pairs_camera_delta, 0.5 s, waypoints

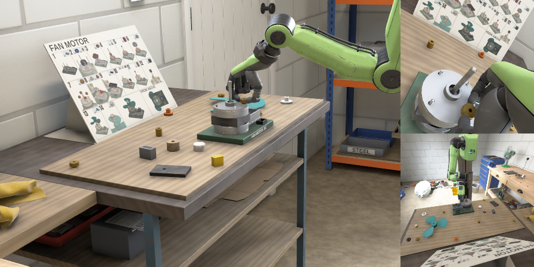R 117 -79 1606, 3 96 29, -72 -18 67, 12, tips 20 29 107, 17 66 109, 6 45 70, -10 42 62. Base. Camera 491, -4 -96 -29

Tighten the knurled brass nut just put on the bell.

position x=+0 y=+0 z=+0 rotation rx=+0.1 ry=+0.1 rz=-0.1 grip=-6 thumb thumb_x=-14 thumb_y=+4 thumb_z=-1 index index_x=+13 index_y=-6 index_z=-1 middle middle_x=+0 middle_y=+0 middle_z=+0 ring ring_x=+0 ring_y=+0 ring_z=+0 | base forward=+0 left=+0 turn_left=+0.0
